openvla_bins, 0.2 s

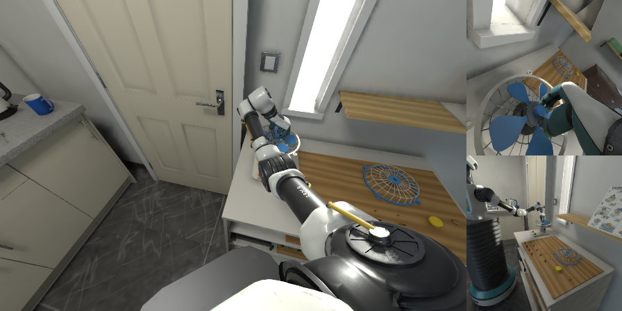R 209 -94 790, 0 68 74, 100 2 -2, 14, tips 11 32 123, 23 64 125, 6 58 123, -10 43 56, -22 41 51. Base. Head -26 47. Camera 705, 1 -67 -74

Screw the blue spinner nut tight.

128 128 128 128 128 128 33 118 110 136 130 140 132 128 134 130 128 128 128 128 128 128 128 128 128 128 128
